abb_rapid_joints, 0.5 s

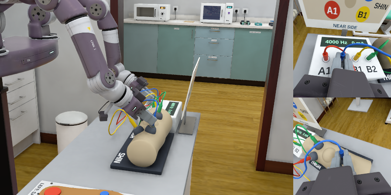R joints 11 51 34 71 -78 -38 44, 600 -159 931, 55 51 -66, 58 -80 -14, 11. L joints 10 42 73 57 -24 -52 4, 550 206 874, 85 -17 -50, -19 -98 0, 11. Torso joints 804. Base. Camera 781 -1132 1323, -19 93 -31, 98 20 2
T_ROB_R: MoveAbsJ [11.3,50.6,34.0,70.7,-78.5,-38.4,44.0], vmax, fine, tool0;
T_ROB_R: g_MoveTo 11.1;
T_ROB_L: MoveAbsJ [10.2,42.0,72.8,56.9,-23.8,-52.0,4.1], vmax, fine, tool0;
T_ROB_L: g_MoveTo 11.2;
Set_torso [803.9];
Set_base [0.0,0.0,0.0];

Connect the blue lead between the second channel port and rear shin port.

T_ROB_R: MoveAbsJ [10.8,52.3,33.3,70.4,-80.2,-36.6,45.8], vmax, fine, tool0;
T_ROB_R: g_MoveTo 0.1;
T_ROB_L: MoveAbsJ [9.9,43.7,71.7,56.1,-23.5,-49.3,4.3], vmax, fine, tool0;
T_ROB_L: g_MoveTo 0.2;
Set_torso [801.2];
